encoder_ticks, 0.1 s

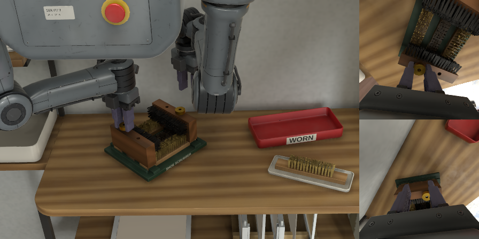R joints 5 -5 -5 91 -37 -98 -95, 438 -132 155, 0 0 -100, -67 -74 0, 43. L joints 1 4 -53 94 70 -93 133, 309 45 118, 0 0 -100, -50 -87 0, 27. Torso joints 605. Base. Camera -925 -237 985, 82 8 -57, 7 -100 -5
2100,1986,1991,3084,1624,933,965,43,2054,2099,1449,3122,2842,986,3561,27,605,0,0,2048

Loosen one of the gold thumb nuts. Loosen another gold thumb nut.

2101,1987,1991,3084,1624,934,965,43,2055,2101,1447,3125,2839,983,3556,39,605,0,0,2048
